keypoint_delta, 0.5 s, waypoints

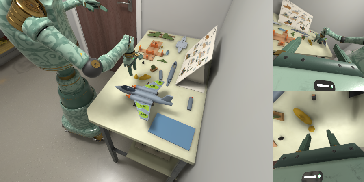R -36 670 771, 12 99 -6, -40 -1 -92, 54. L -272 411 1142, 71 12 -70, -63 -35 -70, 110. Base. Camera 1540, -1 75 66, 100 2 0

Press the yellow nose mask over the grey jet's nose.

R552533513447500526447502526 L500500500 B500500500
